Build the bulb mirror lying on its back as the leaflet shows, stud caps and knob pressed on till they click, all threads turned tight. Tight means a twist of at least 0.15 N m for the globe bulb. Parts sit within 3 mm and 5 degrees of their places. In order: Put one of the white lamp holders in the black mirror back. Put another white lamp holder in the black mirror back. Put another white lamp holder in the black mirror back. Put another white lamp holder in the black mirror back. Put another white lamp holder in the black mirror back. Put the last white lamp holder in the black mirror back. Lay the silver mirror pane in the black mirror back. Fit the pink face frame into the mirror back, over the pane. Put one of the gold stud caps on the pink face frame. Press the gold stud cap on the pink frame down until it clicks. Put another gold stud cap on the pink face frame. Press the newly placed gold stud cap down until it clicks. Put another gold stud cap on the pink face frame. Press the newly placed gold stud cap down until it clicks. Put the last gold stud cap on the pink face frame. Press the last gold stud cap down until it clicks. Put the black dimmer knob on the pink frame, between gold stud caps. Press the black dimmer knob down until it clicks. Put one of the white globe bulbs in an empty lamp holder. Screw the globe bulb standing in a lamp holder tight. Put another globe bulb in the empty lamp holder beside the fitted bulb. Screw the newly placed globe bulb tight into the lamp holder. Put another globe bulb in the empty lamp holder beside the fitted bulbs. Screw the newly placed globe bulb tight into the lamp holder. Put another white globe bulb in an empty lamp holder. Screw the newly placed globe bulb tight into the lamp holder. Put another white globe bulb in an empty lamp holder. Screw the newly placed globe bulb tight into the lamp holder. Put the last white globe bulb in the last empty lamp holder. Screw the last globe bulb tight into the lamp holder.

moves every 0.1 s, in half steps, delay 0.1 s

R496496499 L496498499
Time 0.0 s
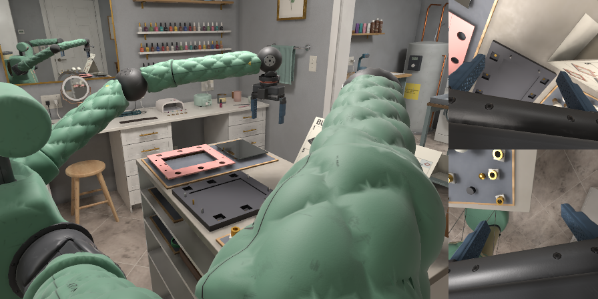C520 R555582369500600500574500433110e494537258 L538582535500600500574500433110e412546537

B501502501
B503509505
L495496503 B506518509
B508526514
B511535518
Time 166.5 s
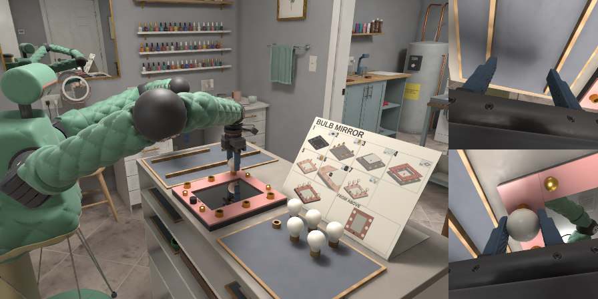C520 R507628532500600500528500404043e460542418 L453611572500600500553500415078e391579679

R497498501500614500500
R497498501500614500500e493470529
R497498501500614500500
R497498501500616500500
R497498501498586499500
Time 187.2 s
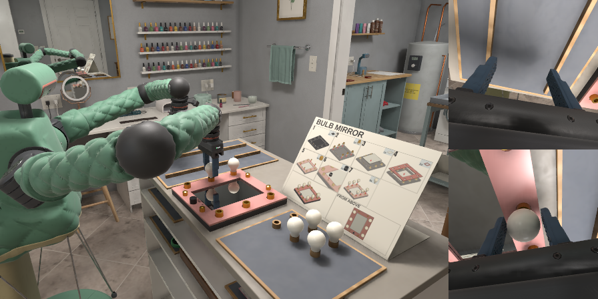C520 R485627519500600500431500572053e457558397 L453611572500600500553500415078e391578679

R497496501500432500500
R497498501500474500500
hold
R497496501500500500485
R497496501
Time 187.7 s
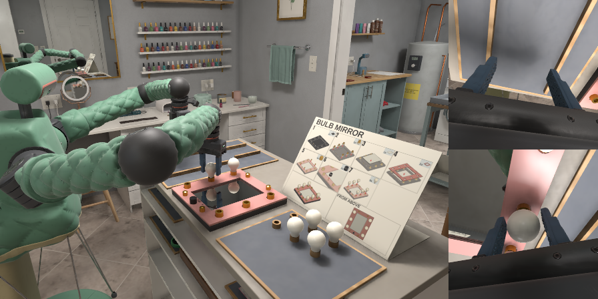C520 R485627519500600500412500548050e458560396 L453611572500600500553500415078e391579679

hold
hold
R497498501500508500500
R497498501500546500500
R497498501500588500500e501486511
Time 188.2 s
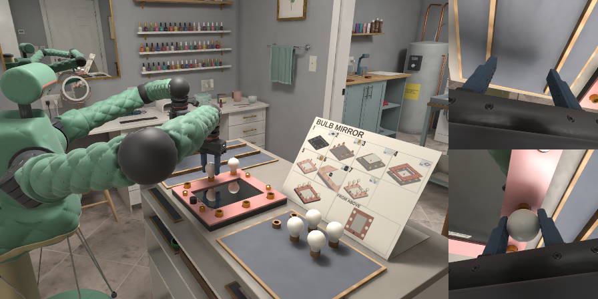C520 R485627519500600500419500559043e457559396 L453611572500600500553500415078e391579679

R497498501500612500500
R497498501500616500500e500484513
R497498501498616499500
R497498501498616499500e499478515
R498498499500614500500
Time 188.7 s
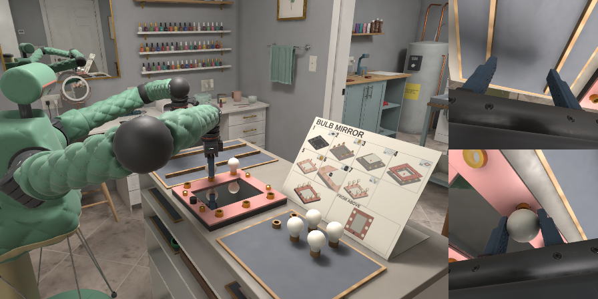C520 R485627519500600500509500600043e455553398 L453611572500600500553500415078e391579679

R498498499501616498500e496476513
R498498499498616499500
R498498499498614499500e498474520
R498498499500614500500
R496498499500614500500
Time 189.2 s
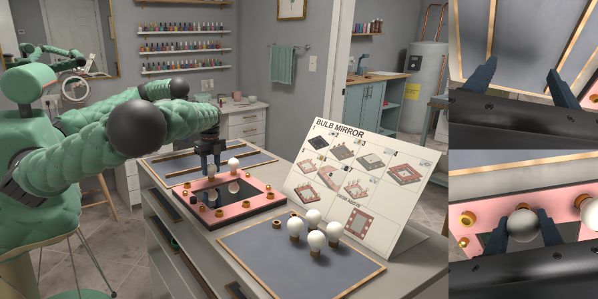C520 R485627519500600501590500543043e452545399 L453611572500600500553500415078e391579679

R496498499498616499500e494468525
R496498501498616499500
R497498501500614500500
R497498501500614500500e493464527
R496498499500616500500
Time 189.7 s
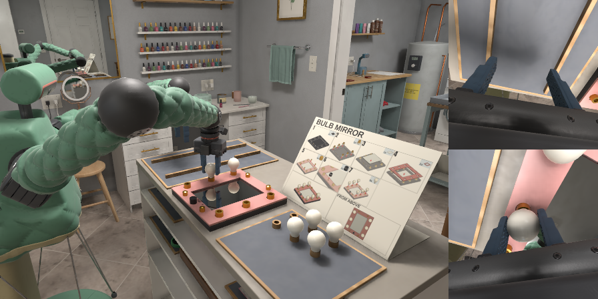C520 R485627519500600500582500442043e448535403 L453611572500600500553500415078e391579679

R496498499500614500500
R496498499500616500500
R496498501498616499500
R496498501498614499500e486456544
R496498499497612501500
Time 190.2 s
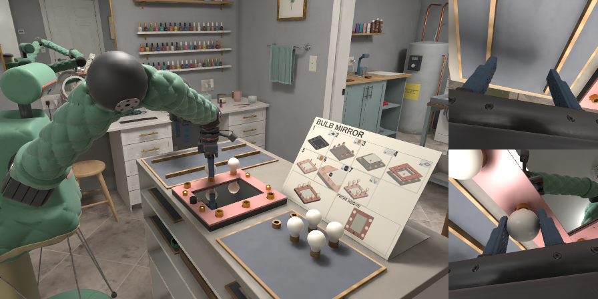C520 R485627519500600501491501400043e442522410 L453611572500600500553500415078e391579679

R496498499499614502500
R496498499498606499510
R496498501498568499500
R496498501497526501500
hold
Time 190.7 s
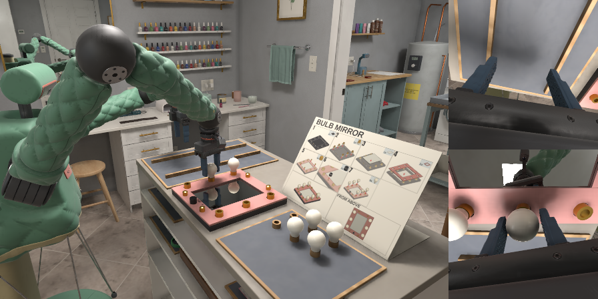C520 R485627519500600501427500431053e436512418 L453611572500600500553500415078e391579679

hold
hold
hold
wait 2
R497496501500454500500
R497496501500408500500
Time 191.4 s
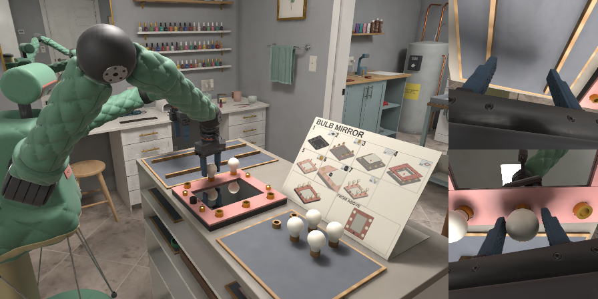C520 R485627519500600500429500429053e437514417 L453611572500600500553500415078e391579679

R498500499500386500500
R498498499501386498500
R498498499500384500500
R497496501500388500500
R497496501500388500500
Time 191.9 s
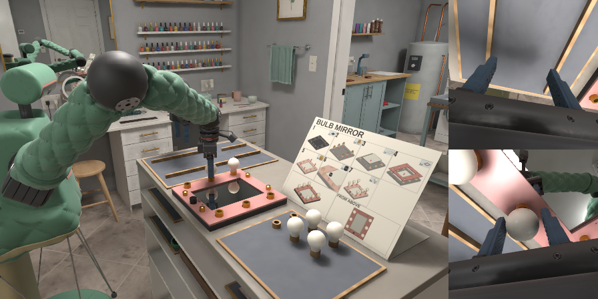C520 R485627519500600500524500403053e445528407 L453611572500600500553500415078e391579679

R497498501500384500500
R497498501500386500500e533552490
R497498501500384500500
R496498501500386500500
R496498501500384500500e525544495
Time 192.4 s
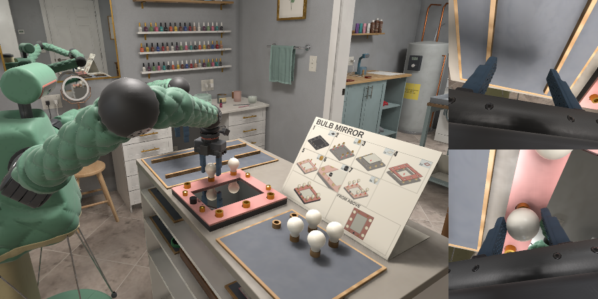C520 R485628519500600500596500471053e450540402 L453611572500600500553500415078e391579679

R496496501500384500500
R497496501500386500500
R497496501500386500500e521538499
R497498501500386500500
R498498499500386500500
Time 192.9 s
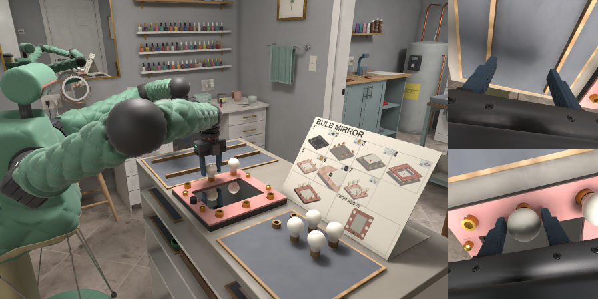C520 R485627519500600500572500570053e454549399 L453611572500600500553500415078e391579679

R497496501501388498500e518534502
R497496501501384498500
R497498501500384500500
R497498501500388500500e518530504
R497498501500394500500
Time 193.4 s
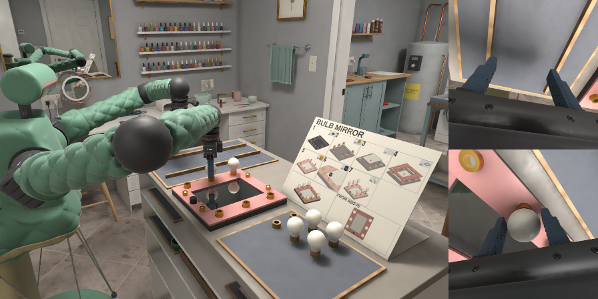C520 R485627519500600500476500597053e456556397 L453611572500600500553500415078e391579679

R497498501500432500500
hold
hold
R496496501500500500485
hold
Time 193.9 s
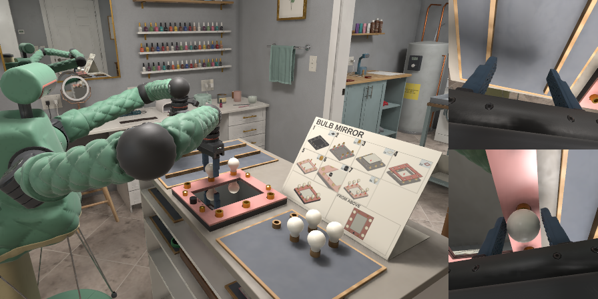C520 R485628519500600500440500580053e457557397 L453611572500600500553500415078e391579679

R498496499
hold
R497496501500508500500
R497496501500548500500e505498510
R497496501498590499500
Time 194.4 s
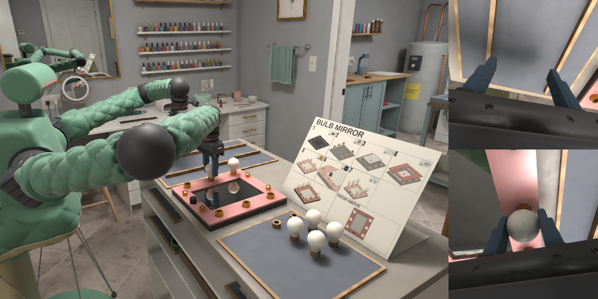C520 R485627519499600500444499583043e457557397 L453611572500600500553500415078e391579679

R498496499498610499500e499482515
R498496499498614499500
R498498499498614499500e499478516
R498496499498616499500
R498496499498614499500e498474518
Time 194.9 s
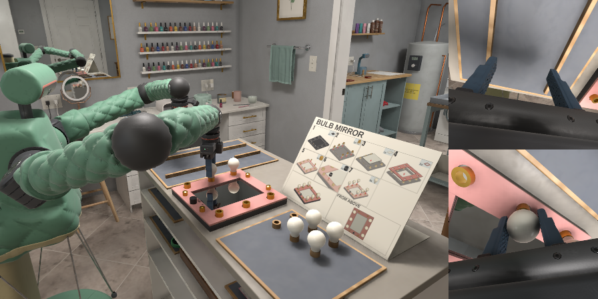C520 R485628519500600501539500592043e454551398 L453611572500600500553500415078e391579679

R498496499498616499500
R496496501498614499500e497472522
R496496501498614499500
R496498501499612502500
R496496499499614502500e495468523
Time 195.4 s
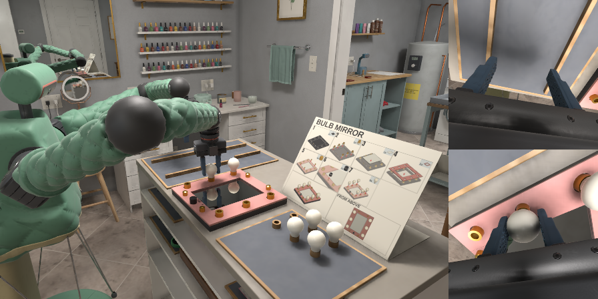C520 R485628519501600500599499512043e451542401 L453611572500600500553500415078e391579679

R496496499500616500500
R496498501500616500500
R496498501500614500500e493466529
R496496501499614502500
R496498501499614502500
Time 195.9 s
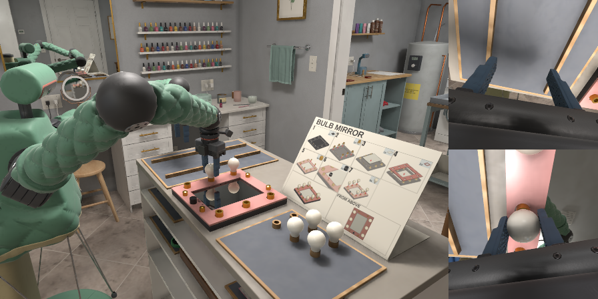C520 R485628519501600500560500420043e446531405 L453611572500600500553500415078e391579679

R496498501500614500500
R496496501500614500500
R496498501500616500500e484456543
R496498501498618499500
R497498501500610500500
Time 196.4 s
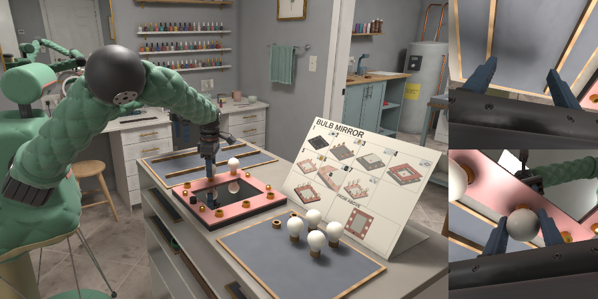C520 R485628519500600500462500408045e439518414 L453611572500600500553500415078e391579679

R498496499500570500500
R498496499500528500493
hold
hold
hold
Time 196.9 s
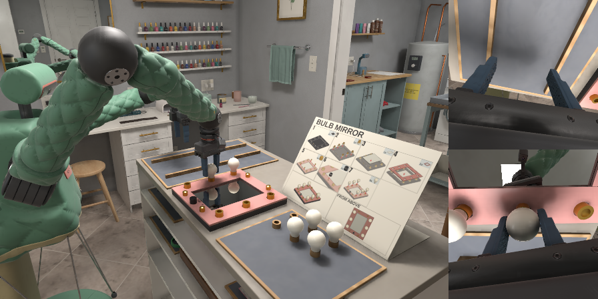C520 R485628519500600500428500431043e437513417 L453611572500600500553500415078e391579679

hold
R498496499498502499517
hold
hold
hold
R497484501e517518493
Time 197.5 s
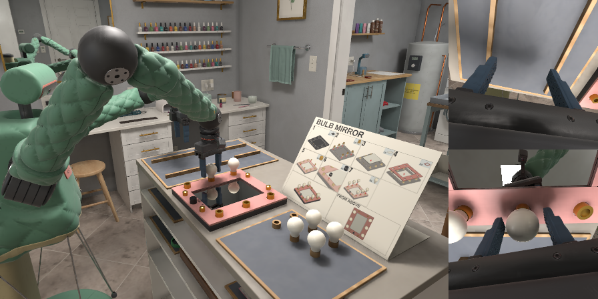C520 R485628519500600500427500431060e437513418 L453611572500600500553500415078e391579679

R497460501e523538469
R503440490500498500500e529560444
R514428475500492500500e529574430
R532438452500486500500e518564432
R551460428500478500500e508554437
